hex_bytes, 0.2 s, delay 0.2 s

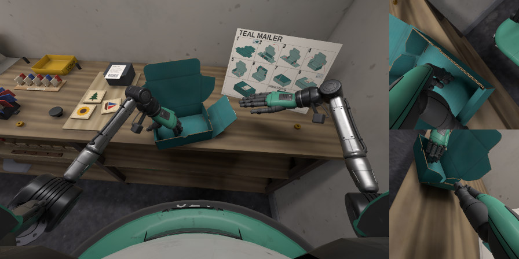R 271 485 397, -20 98 9, -90 -21 37, 28, tips 55 104 74, 27 144 97, 4 150 106, -17 142 102, -39 121 88. L -126 545 361, -28 95 13, -96 -29 4, 96, tips 16 19 120, 19 -99 126, 4 -99 125, -12 -96 122, -28 -97 106. Base. Head -1 55. Camera 1437, 0 82 57, 100 0 0

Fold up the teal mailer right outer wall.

86E7AB94F75281F7BFB39800800800800800800800800800800800800800800800800800800800800800134800800800800800800800800800800800800800800800800800800800800
